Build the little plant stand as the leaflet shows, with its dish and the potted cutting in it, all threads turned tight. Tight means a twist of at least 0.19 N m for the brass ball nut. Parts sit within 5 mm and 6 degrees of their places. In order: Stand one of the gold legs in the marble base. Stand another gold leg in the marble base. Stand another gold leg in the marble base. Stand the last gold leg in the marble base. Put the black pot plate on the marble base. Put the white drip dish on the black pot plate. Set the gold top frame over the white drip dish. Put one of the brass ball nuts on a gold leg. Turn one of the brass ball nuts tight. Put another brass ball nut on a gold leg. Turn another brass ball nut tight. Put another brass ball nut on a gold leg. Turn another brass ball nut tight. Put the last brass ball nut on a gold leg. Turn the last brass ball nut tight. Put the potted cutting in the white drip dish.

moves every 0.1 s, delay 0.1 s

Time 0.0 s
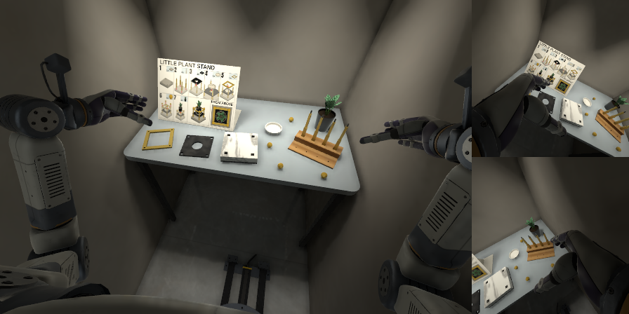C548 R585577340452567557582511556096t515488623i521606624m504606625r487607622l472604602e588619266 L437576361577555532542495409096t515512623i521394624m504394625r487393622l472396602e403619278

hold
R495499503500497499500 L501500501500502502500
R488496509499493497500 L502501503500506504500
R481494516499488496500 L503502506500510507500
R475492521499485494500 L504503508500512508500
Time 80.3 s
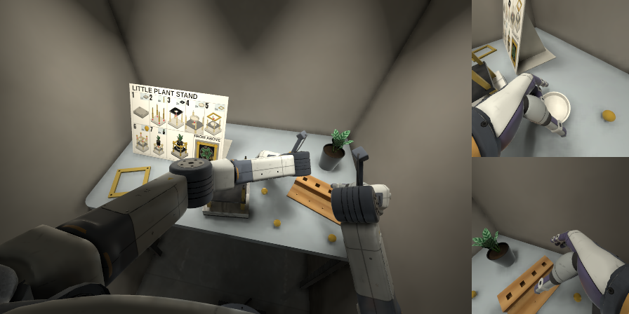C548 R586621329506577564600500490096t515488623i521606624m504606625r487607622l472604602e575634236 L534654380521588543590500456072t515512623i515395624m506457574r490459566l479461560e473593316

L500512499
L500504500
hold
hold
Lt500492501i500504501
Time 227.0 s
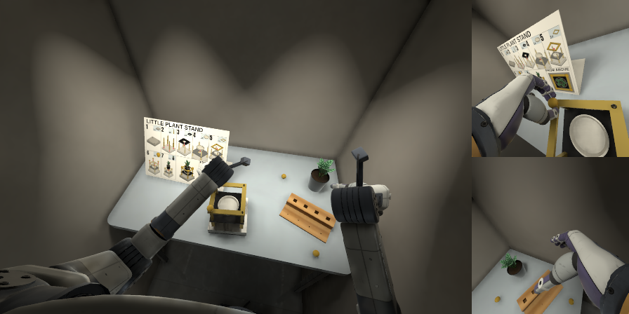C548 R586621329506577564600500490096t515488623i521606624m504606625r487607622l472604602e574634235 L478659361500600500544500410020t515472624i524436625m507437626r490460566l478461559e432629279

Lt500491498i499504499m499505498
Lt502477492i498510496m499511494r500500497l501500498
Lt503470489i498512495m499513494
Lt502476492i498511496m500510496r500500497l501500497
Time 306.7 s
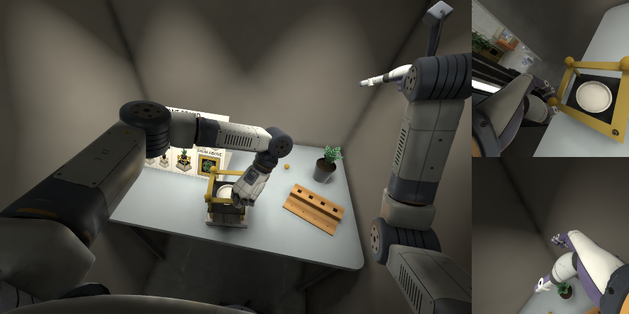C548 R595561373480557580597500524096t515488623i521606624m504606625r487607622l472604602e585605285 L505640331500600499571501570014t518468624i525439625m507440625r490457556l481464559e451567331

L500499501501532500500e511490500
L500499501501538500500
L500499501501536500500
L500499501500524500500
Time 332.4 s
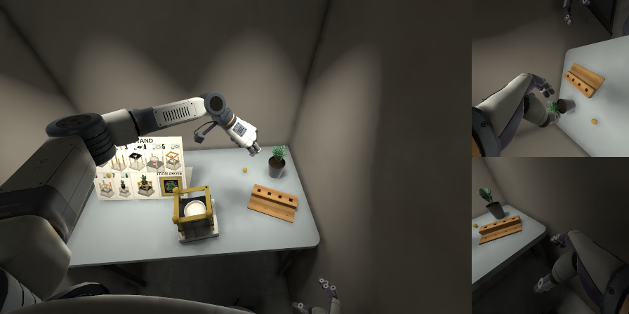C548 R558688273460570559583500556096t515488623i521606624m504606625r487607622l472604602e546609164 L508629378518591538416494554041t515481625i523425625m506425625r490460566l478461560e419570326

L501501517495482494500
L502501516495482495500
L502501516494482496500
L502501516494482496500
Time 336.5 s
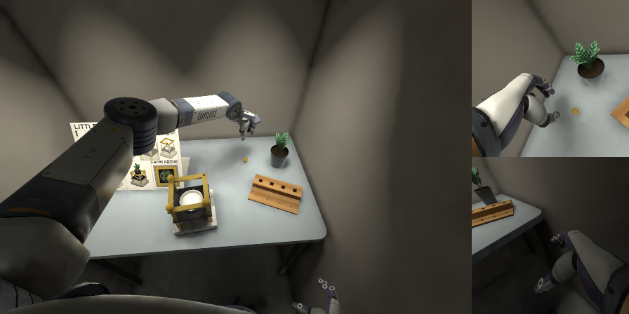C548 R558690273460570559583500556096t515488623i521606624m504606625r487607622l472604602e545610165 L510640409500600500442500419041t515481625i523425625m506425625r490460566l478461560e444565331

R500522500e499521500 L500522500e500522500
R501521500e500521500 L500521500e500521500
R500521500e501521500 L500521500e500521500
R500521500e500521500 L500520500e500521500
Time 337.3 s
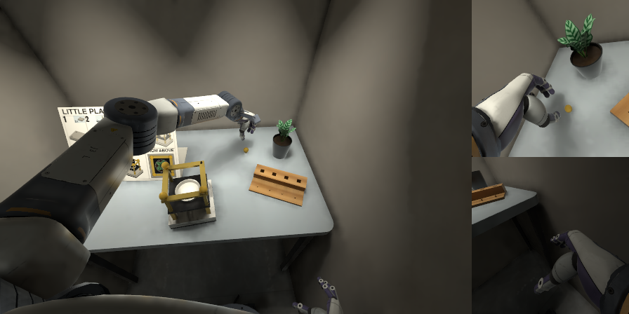C548 R558690273460570559583500556096t515488623i521606624m504606625r487607622l472604602e545610165 L510639409500600500442500419041t515481625i523425625m506425625r490460566l478461560e444565331

R500521500e500521500 L500522500e500522500
R500520500e500521500 L500521500e501521500
R500519500e501520499 L500519500e500520500
R500517500e504519497 L500517500e499518500
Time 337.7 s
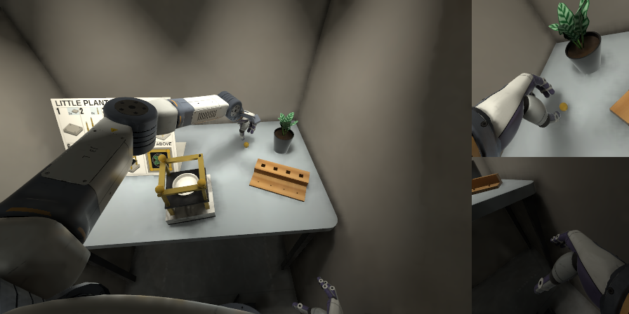C548 R558690273460570559583500556096t515488623i521606624m504606625r487607622l472604602e545610165 L510640409500600500442500419041t515481625i523425625m506425625r490460566l478461560e444565331

R500512500e505515496 L500512500e499514501
R500507500e503509498 L500506500e499508500
hold
hold
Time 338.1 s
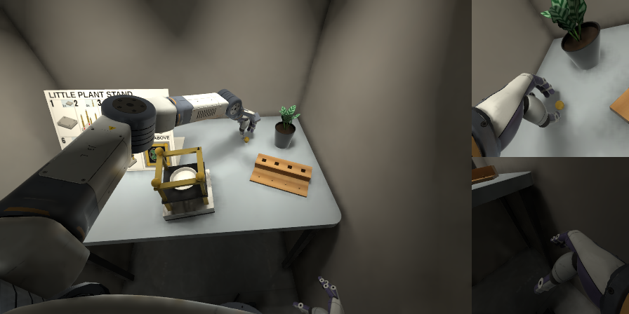C548 R558688273460570559583500556096t515488623i521606624m504606625r487607622l472604602e546609164 L510637409500600500442500419041t515481625i523425625m506425625r490460566l478461560e443564331

hold
hold
hold
L500510500
L500520500
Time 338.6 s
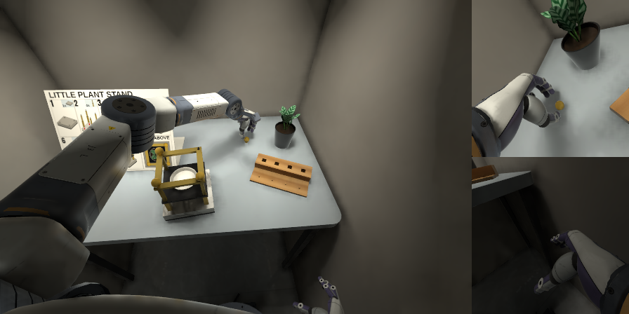C548 R558688273460570559583500556096t515488623i521606624m504606625r487607622l472604602e546609164 L510638409500600500442500419041t515481625i523425625m506425625r490460566l478461560e444564331

L500523500
R500500500 L500519501
L500511500
hold
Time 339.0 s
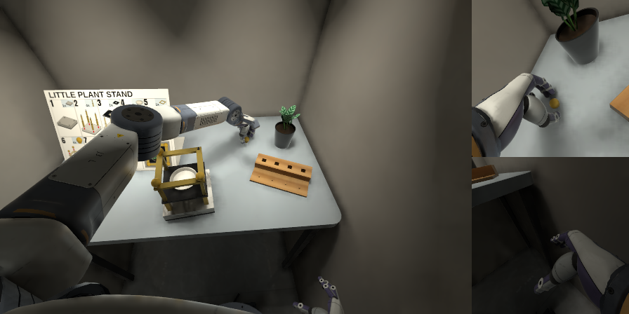C548 R558688273460570559583500556096t515488623i521606624m504606625r487607622l472604602e546609164 L510646409500600500442500419041t515481625i523425625m506425625r490460566l478461560e446570330

L500500500
hold
Lt500494500i500505500m500505500
hold
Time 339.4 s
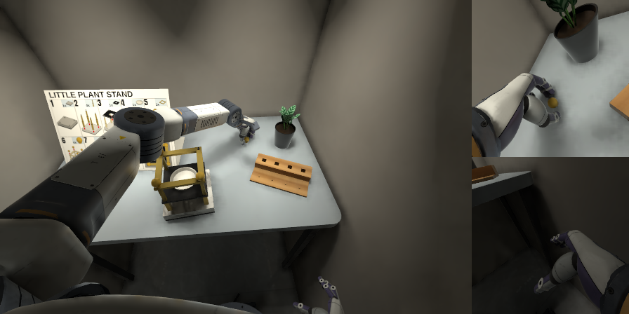C548 R558688273460570559583500556096t515488623i521606624m504606625r487607622l472604602e546609164 L510647409500600500442500419039t515480625i523426625m506426625r490460566l478461560e447570330

Li500505500m500505500
Lt500495500i500505500m500505500
Lt500496500i500505500m500505500
Lt500496500i500505500m500505500
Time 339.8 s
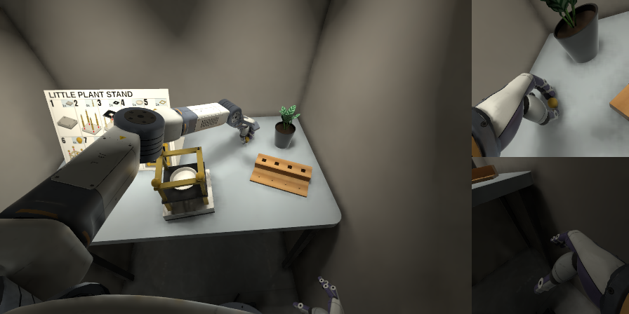C548 R558688273460570559583500556096t515488623i521606624m504606625r487607622l472604602e546609164 L510647409500600500442500419026t515474625i523432625m506432625r490460566l478461560e447570330

Lt500495500i500505500m500505500
Lt500495500i500505500m500505500
Lt500500499i500503500m500502500
Lt501492497i499503498m500503498l501500499
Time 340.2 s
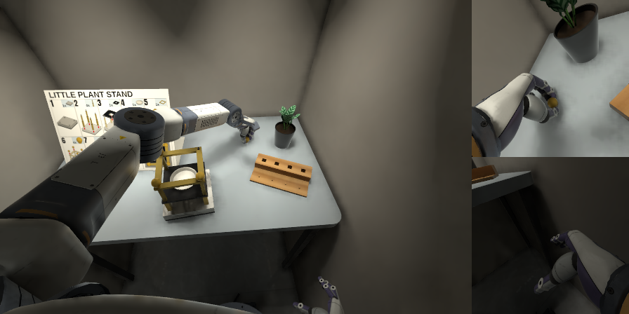C548 R558688273460570559583500556096t515488623i521606624m504606625r487607622l472604602e546609164 L510647409500600500442500419019t515471625i524437626m506437626r490460566l478461560e447570330

Lt502483495i499507498m499506497r500500497l501500497
Lt502477493i499509497m499509496
Lt502479493i499510497r500500497l501500497
Li498512496m500510496r500500497l501499497
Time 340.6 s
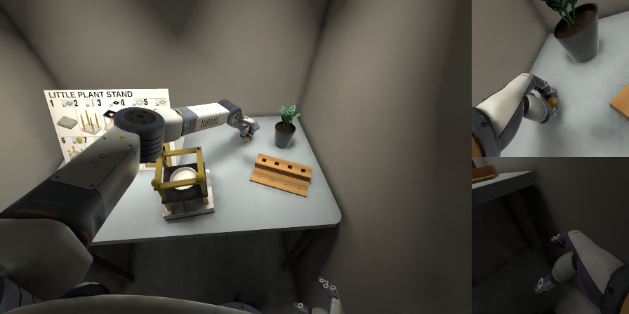C548 R558688273460570559583500556096t515488623i521606624m504606625r487607622l472604602e546609164 L510647409500600500442500419016t515468624i524437626m506438625r490460563l479461557e447570330

hold
Lr500500497l500500498
Lr500499497l500500498
Ll501501502
hold
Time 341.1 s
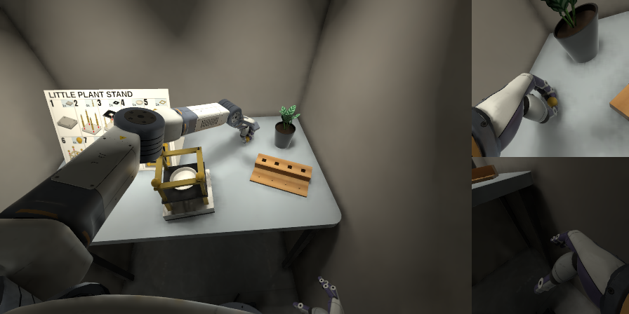C548 R558688273460570559583500556096t515488623i521606624m504606625r487607622l472604602e546609164 L510647409500600500442500419016t515468624i524437625m506438625r490459559l479460553e447570330

hold
Ll501501502
hold
Ll501501502
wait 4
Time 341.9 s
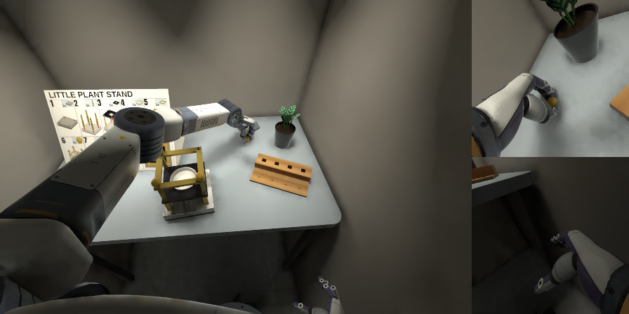C548 R558688273460570559583500556096t515488623i521606624m504606625r487607622l472604602e546609164 L510647409500600500442500419016t515468624i524437625m506438625r490459558l480463558e447570330

L500490500
L500481500
L500484500
hold
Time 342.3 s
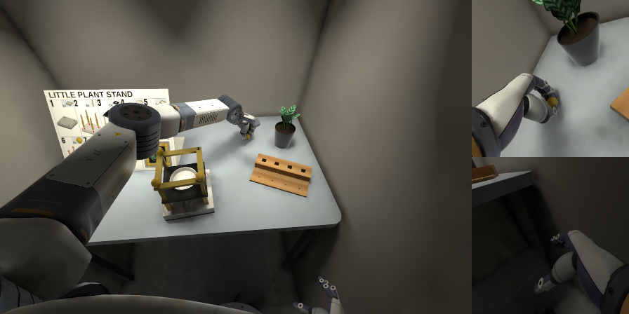C548 R558688273460570559583500556096t515488623i521606624m504606625r487607622l472604602e546609164 L510642409500600500442500419016t515468624i524437625m506438625r490459558l480463558e445567331

hold
hold
L498492498503497499500
L495485494506495497500
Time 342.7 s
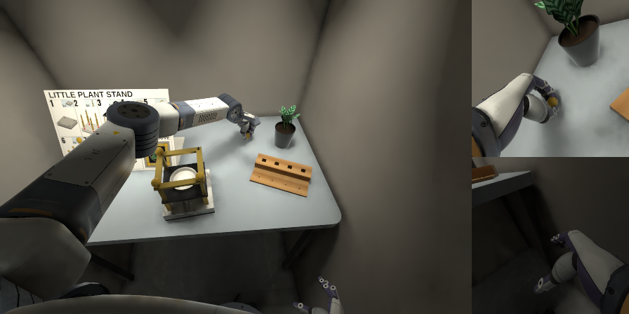C548 R558689273460570559583500556096t515488623i521606624m504606625r487607622l472604602e546609164 L510641409500600500442500418016t515468624i524437625m506438625r490459558l480463558e445567331

L491479489510493496500
L488479483512493495500
L486476479513492493500e452495492
L483475476513491492500
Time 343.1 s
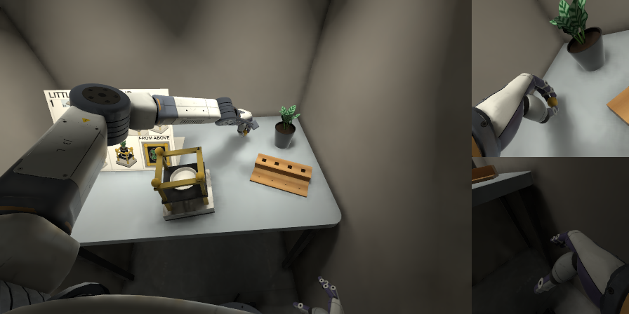C548 R558689273460570559583500556096t515488623i521606624m504606625r487607622l472604602e546609164 L506632403506598519452519414016t515468624i524437625m506438625r490459558l480463558e427559330

L480472473513489492500
L478471471512489492500
L476470468510489492500
L474471467506488493500e465500483
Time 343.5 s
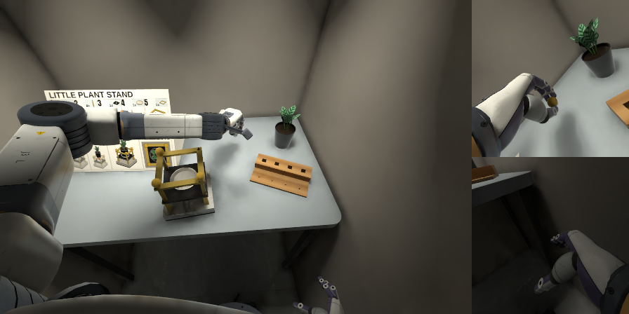C548 R558689273460570559583500556096t515488623i521606624m504606625r487607622l472604602e546610164 L498621393513593536467538413016t515468624i524437625m506438625r490459558l480463558e412562325

L473472466503488495500e471493485
L473472466500488496500e475490486
L473473466495487497500e478488487
L473475466491487499500e483486489
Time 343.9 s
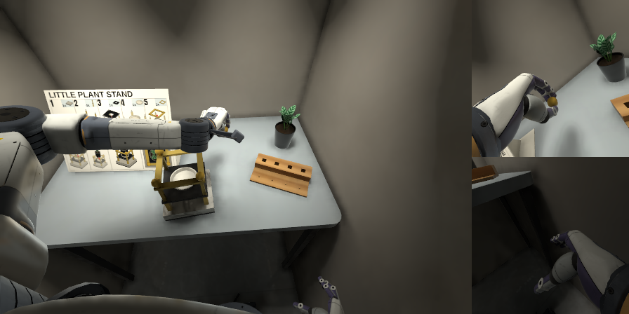C548 R558688273460570559583500556096t515488623i521606624m504606625r487607622l472604602e546609164 L487608379514590541486543411016t515468624i524437625m506438625r490459558l480463558e398560318

L475478469488488501500e485483491
L477483472486489502500
L480487476484489502500
L482490479483490503500
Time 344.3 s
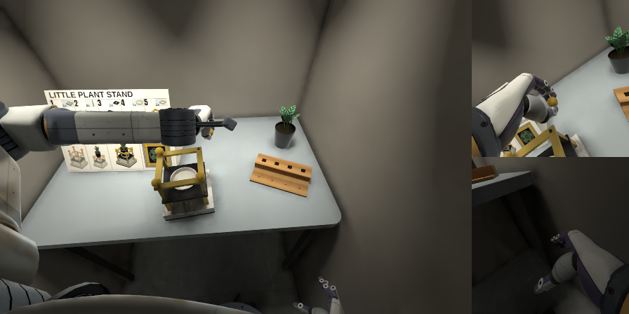C548 R558689273460570559583500556096t515488623i521606624m504606625r487607622l472604602e546609164 L476599365508596528502528404016t515468624i524437625m506438625r490459558l480463558e391555313

L486494483483491504500
L489499487484492504500
L492504491487493503500
L495507495490494502500
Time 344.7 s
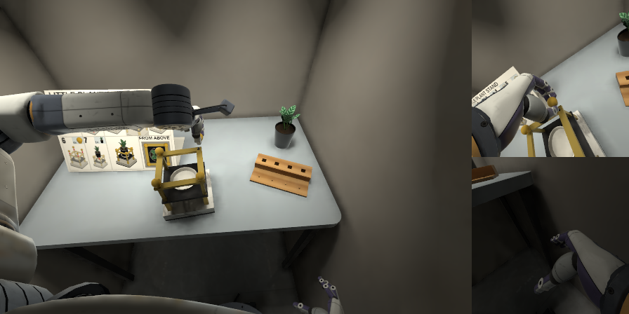C548 R558689273460570559583500556096t515488623i521606624m504606625r487607622l472604602e546609164 L470598358502600507514506401016t515468624i524437625m506438625r490459558l480463558e391551313

L498505498
L500502499498499501500
hold
hold
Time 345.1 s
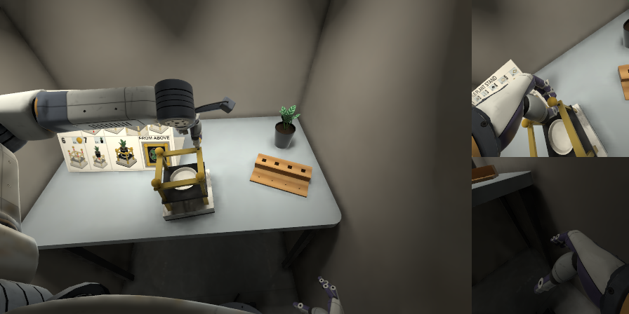C548 R558689273460570559583500556096t515488623i521606624m504606625r487607622l472604602e546609164 L470599356500600500519500402016t515468624i524437625m506438625r490459558l480463558e392551314

L500504500
L500507500
L500508500
L500507500e501500501
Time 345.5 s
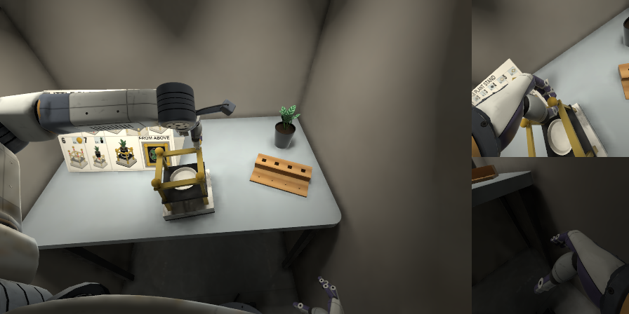C548 R558689273460570559583500556096t515488623i521606624m504606625r487607622l472604602e546609164 L470602356500600500519500402016t515468624i524437625m506438625r490459558l480463558e392552314

L500506500e501499501
L500504500
hold
L500501500
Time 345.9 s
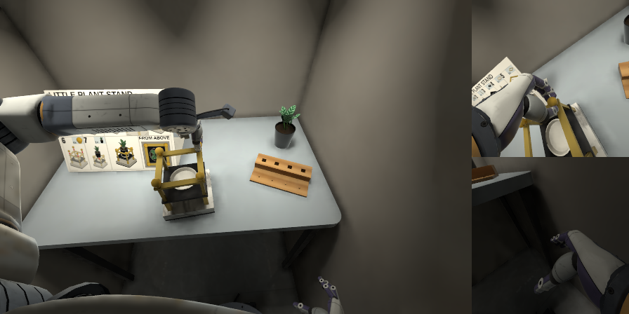C548 R558689273460570559583500556096t515488623i521606624m504606625r487607622l472604602e546609164 L469604357500600500519500402016t515468624i524437625m506438625r490459558l480463558e392552314

hold
hold
L500500500500503500500
L500502499500507500500
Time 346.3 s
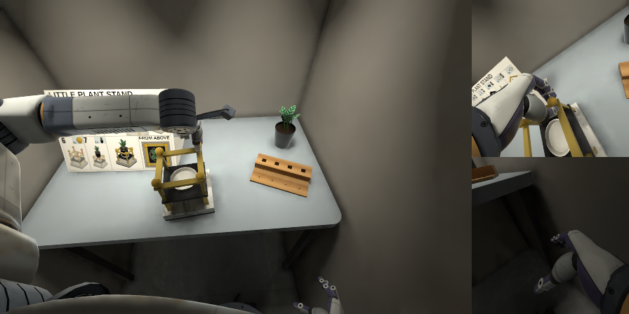C548 R558689273460570559583500556096t515488623i521606624m504606625r487607622l472604602e546609164 L470604357500600500518500402016t515468624i524437625m506438625r490459558l480463558e392552314

L500502499500515500500
L500502500499524500500
L499502500499537500500
L499502500499548500500e473498474
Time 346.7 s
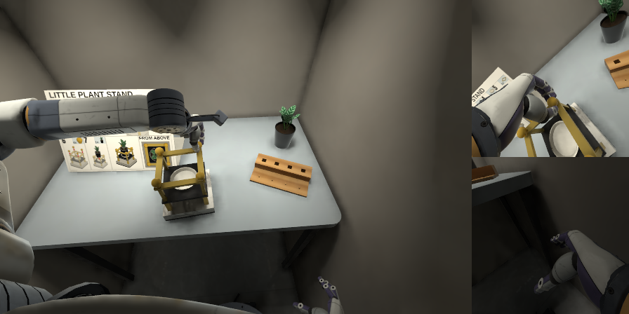C548 R558689273460570559583500556096t515488623i521606624m504606625r487607622l472604602e546609164 L470604357500600500491500400015t515468624i524437625m506438625r490459558l480463558e388552310

Re500500499 L499501499500548500500e479493477
L499501500500544499500
L500501500500542499500
L499501500500541499500
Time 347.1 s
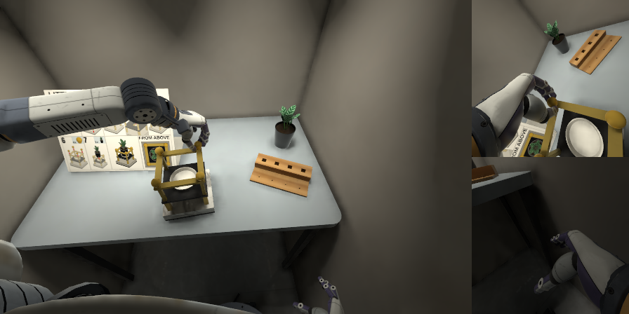C548 R558688273460570559583500556096t515488623i521606624m504606625r487607622l472604602e546609164 L469604357500600500430500428015t515468624i524437625m506438625r490459558l480463558e379550302

L500501500500540500500
L500501500500542500500e509502512
L500501500500544500500
L500501501500546500500e521505522
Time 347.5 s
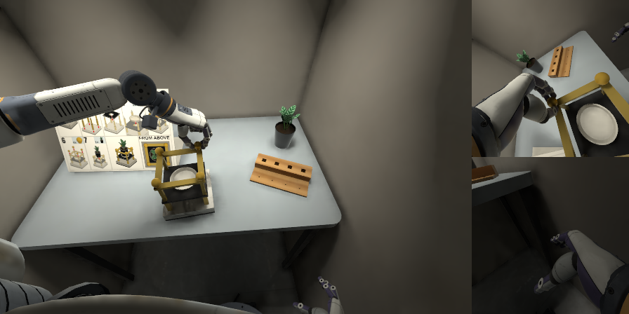C548 R558689273460570559583500556096t515488623i521606624m504606625r487607622l472604602e546609164 L469604357500600500401500488015t515468624i524437625m506438625r490459558l480463558e382552305

L500501501500549500500
L501501500500552500500e534503530
L501501500500554501500
L501501501500555501500
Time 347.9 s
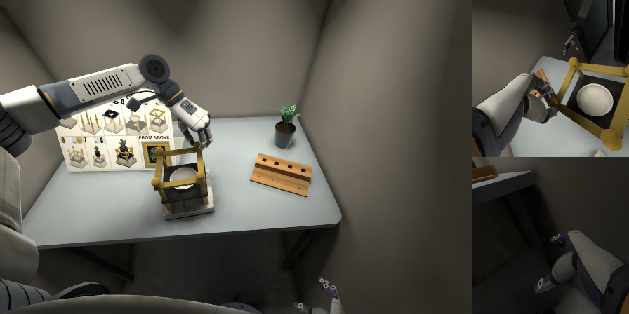C548 R558688273460571559583500556096t515488623i521606624m504606625r487607622l472604602e546609164 L469604357501600500413500550015t515468624i524437625m506438625r490459558l480463558e391553313

L501501501500555501500e547500528
L501501500500552501500
L501501500500543501500
L501501500500531501500e523493510
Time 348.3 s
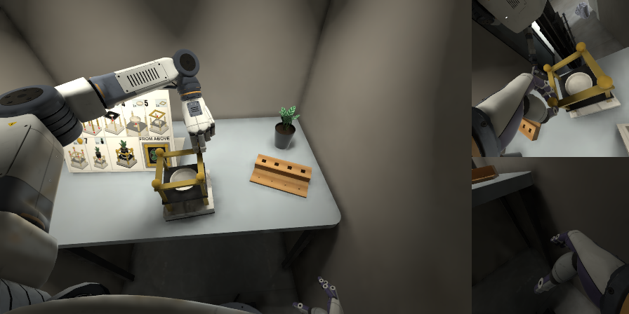C548 R558689273460570559583500556096t515488623i521606624m504606625r487607622l472604602e545610165 L470605357501600500478501598015t516468624i524437625m506439625r490459558l480463558e412555326

L500501500500515501500
hold
hold
L499501500501500501500
hold
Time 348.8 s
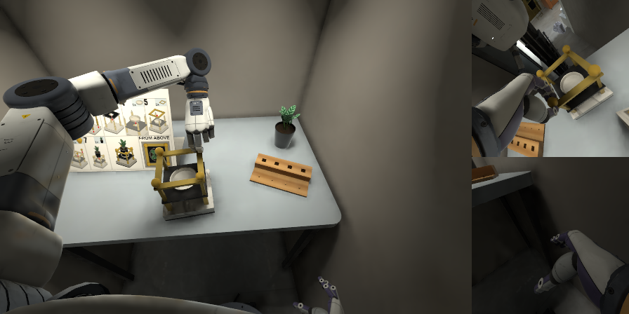C548 R558688273460570559583500556096t515488623i521606624m504606625r487607622l472604602e546609164 L470604357501600499492501600015t516468624i524438625m506439625r490459558l480463558e415552327

L500501500501499501500t501488496i499507498m500505498l500501501
L500501500501495501500t500498500i500501500m500501500l500500501
L499501500501488501500t500502500i500498500m500498500l500499500
L499501501500477500500t500503500i500496500m500496500l500499499
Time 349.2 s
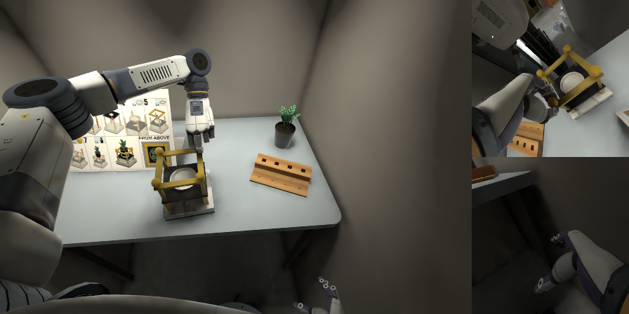C548 R558689273460570559583500556096t515488623i521606624m504606625r487607622l472604602e546609164 L470604357500600500489500599017t516470624i524437625m506439625r490459558l479463558e414552327

L499500501500466500500t500505500i500494500m500494500r500500501l501500500e475501489
L499500500500456500500t500505500m500494500r500500503l500499501
L499499499500450500500r500500504e459497478
L499499499500448500500
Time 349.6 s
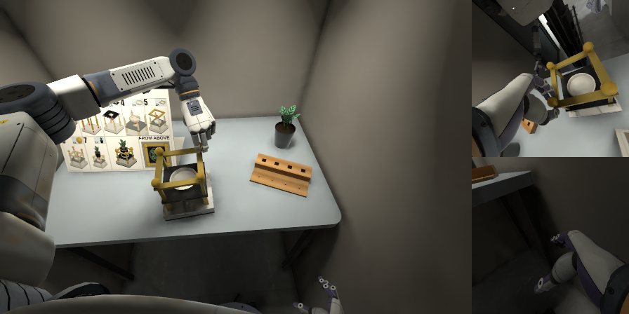C548 R558689273460570559583500556096t515488623i521606624m504606625r487607622l472604602e546609164 L470605357499600500446500584027t516474624i524432625m506432625r490459559l479463558e405553322

L499498499501448500500r500500502l500499501
L499499499501447499500r500500502
L500499499501449499500r500500502e467491470
L500499499501452499500i499500500r500500502
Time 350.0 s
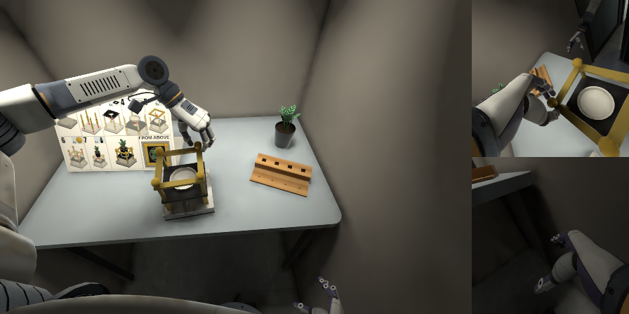C548 R558688273460570559583500556096t515488623i521606624m504606625r487607622l472604602e546609164 L469604357499600500403499523030t516476624i524431625m506431625r490459563l479461559e388552311

L500499500501455499500t499500500r500500502
L501499500501458499500
L501499499501461500500r500501501
L501499499500461500500r500501501
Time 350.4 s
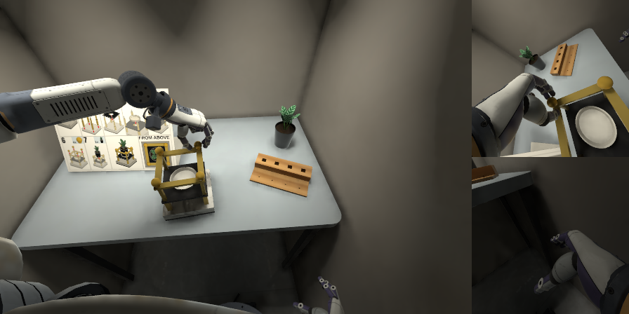C548 R558688273460570559583500556096t515488623i521606624m504606625r487607622l472604602e546609164 L469604357500600500409500458031t515476624i523431625m506431625r490459565l479461560e380548302

L500500500500460500500
L501500500500458500500
L501500500500455500500
L501499500500451500500
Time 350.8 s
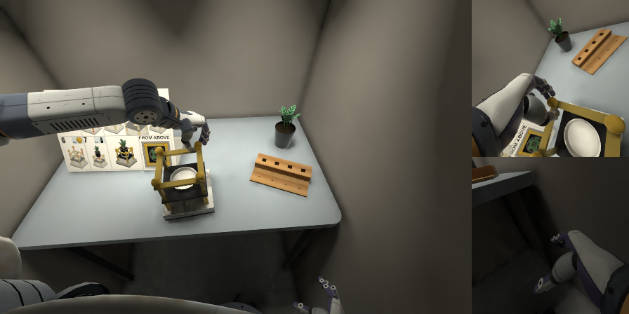C548 R558688273460570559583500556096t515488623i521606624m504606625r487607622l472604602e546609164 L469604357500600499448499415031t515476624i523431625m506431625r490460566l479461560e381547303

L501499500500449500500
L501500501500447501500e540496534
L501500501500453501500
L501500500500462502500
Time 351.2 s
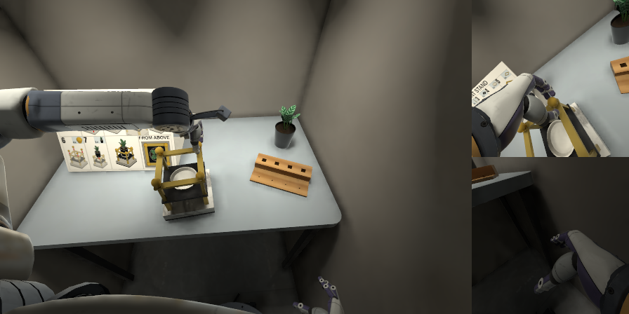C548 R558689273460570559583500556096t515488623i521606624m504606625r487607622l472604602e546609164 L470604357501600500526500403031t515476624i523431625m506431625r490460566l479461560e396546317

L500500499500476501500
L499500499499490501500
hold
hold
